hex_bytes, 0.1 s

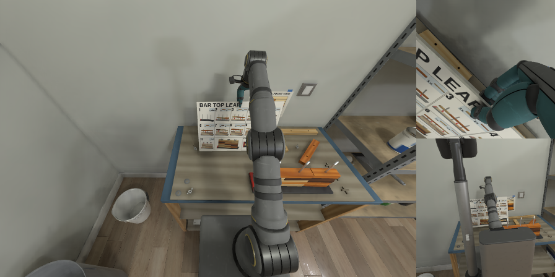R 154 380 580, 0 96 -28, 2 28 96, 0, tips 13 33 104, 17 42 104, 7 43 103. Base. Head 0 47. Camera 713, 0 73 68, 100 0 0

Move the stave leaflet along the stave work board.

800800800800800800FFF800800800800800800800800800800800800800800
